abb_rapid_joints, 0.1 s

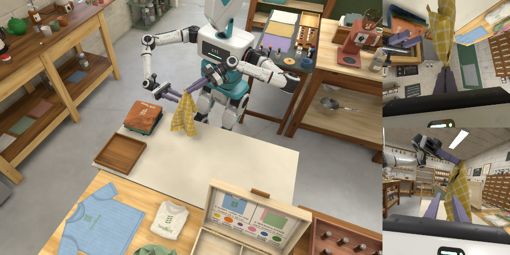R joints 87 42 -115 87 -149 -55 51, 495 -2 1056, 0 99 12, 100 0 -1, 36. L joints 110 58 -87 131 -123 55 -119, 526 100 1194, 81 -43 -39, 47 88 0, 3. Torso joints 357. Base. Camera 1256 697 2018, -50 -40 -76, -62 78 0
T_ROB_R: MoveAbsJ [87.1,41.9,-114.8,86.6,-149.2,-54.9,50.7], vmax, fine, tool0;
T_ROB_R: g_MoveTo 35.6;
T_ROB_L: MoveAbsJ [110.5,57.7,-86.8,130.6,-122.7,55.4,-118.6], vmax, fine, tool0;
T_ROB_L: g_MoveTo 2.7;
Set_torso [356.6];
Set_base [0.0,0.0,0.0];

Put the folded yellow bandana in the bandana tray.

T_ROB_R: MoveAbsJ [86.3,36.9,-114.9,78.3,-150.4,-62.5,53.7], vmax, fine, tool0;
T_ROB_L: MoveAbsJ [109.7,60.3,-86.8,129.8,-119.2,49.9,-124.7], vmax, fine, tool0;
T_ROB_L: g_MoveTo 3.5;
